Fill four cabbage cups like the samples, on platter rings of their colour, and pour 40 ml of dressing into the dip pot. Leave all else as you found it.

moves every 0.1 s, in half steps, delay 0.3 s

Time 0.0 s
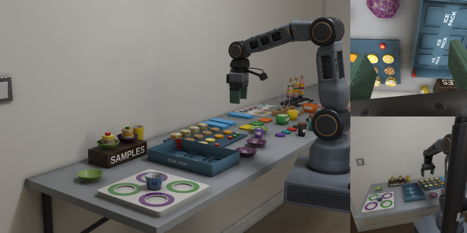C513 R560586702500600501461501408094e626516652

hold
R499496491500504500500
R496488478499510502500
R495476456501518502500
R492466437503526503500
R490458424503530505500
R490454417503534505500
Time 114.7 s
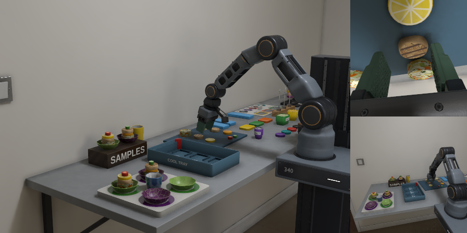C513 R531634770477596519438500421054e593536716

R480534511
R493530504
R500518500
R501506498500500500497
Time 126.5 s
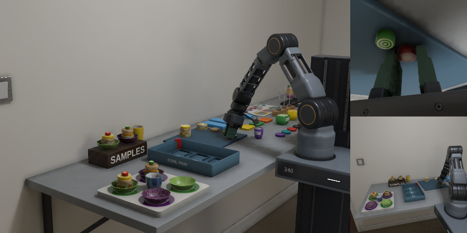C513 R560642770472596493523500403021e605534724

R486468504500506500500
R464462510500514500500
R438466517500524500500
R418470523500530500500
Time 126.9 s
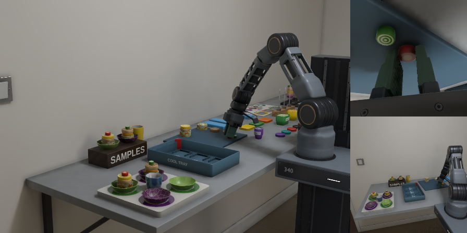C513 R559640770471596493522500403021e606534724

R409474524500534500500
R406476526499536502500
R404478527499538502500
R404480527500538500500
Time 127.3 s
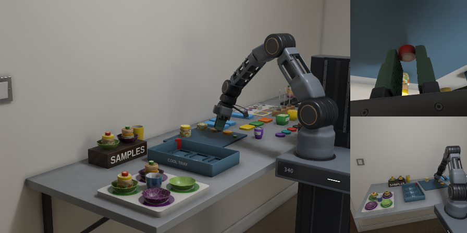C513 R545633774471596499504500400021e602534722

R404484525500538500500
R411488523501536502500
R420492521501532502500
R438496517500524500500
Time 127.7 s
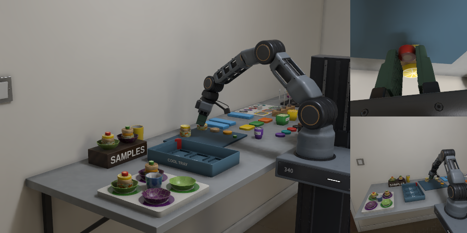C513 R525629780472596506477500403021e593541723

R459498512500516500500
R479500506
hold
R500500500
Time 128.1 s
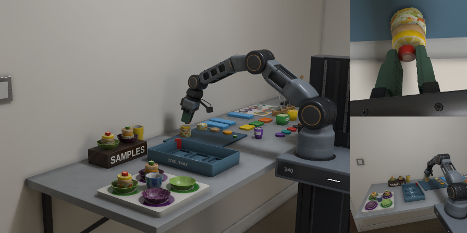C513 R510627784474596512457500410021e584551725

hold
R500502500500502500500
R500510500
R500520500500500500509
R502516499
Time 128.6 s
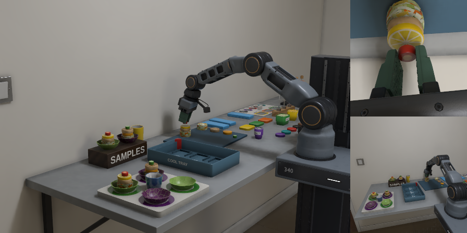C513 R508627785473595513456500410021e582553726

R502508501
hold
hold
hold
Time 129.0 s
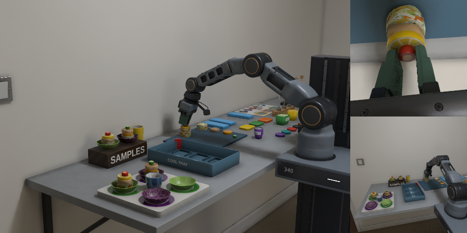C513 R508630785474596513455500411021e582554726

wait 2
R500488500
R501476498
R513476491498504499500
R526484483499508498532
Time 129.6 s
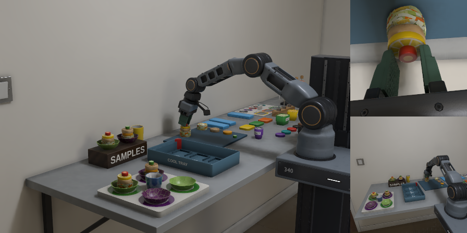C513 R508630785474596513455500411030e582554726

R539490476497510495500
R544494472497510495500
R541496475497510495500
R531498482497508497500
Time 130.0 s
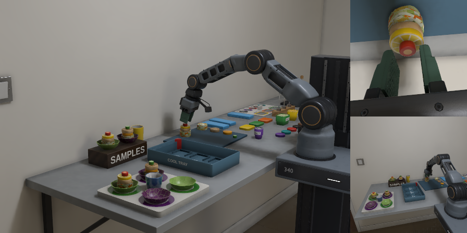C513 R512626782475596514452500412030e585548723

R513500491499504498500
R503500497
hold
hold
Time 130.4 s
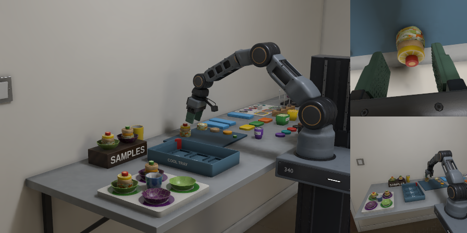C513 R519625778478597513447500415060e588543721

R491506508501500504500
R479516514506500508500
R463526524509500513500
R453532530511500518500
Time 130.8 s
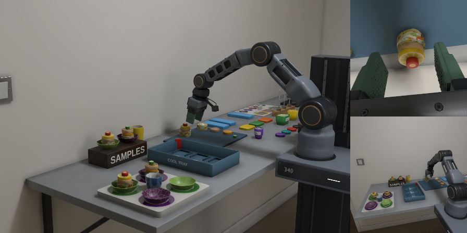C513 R520625778479597514446500416062e588542720

R455540530511500518500
R464542522510500516497
R478536512507500511500
R490528505503500505496
